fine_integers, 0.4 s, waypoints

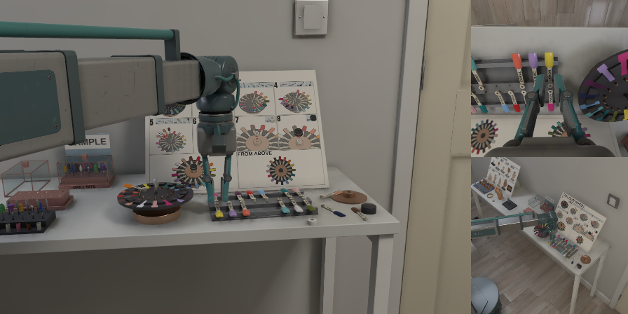R 632 -360 47, 0 0 -100, -5 100 0, 13. Base. Camera -156 -327 323, 96 -9 -25, -9 -100 -1
63200,-35998,4702,724,-31391,-8,1338,0,0,0

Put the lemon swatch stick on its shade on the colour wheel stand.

63267,-35925,2674,745,-31392,3,1338,1,3,0
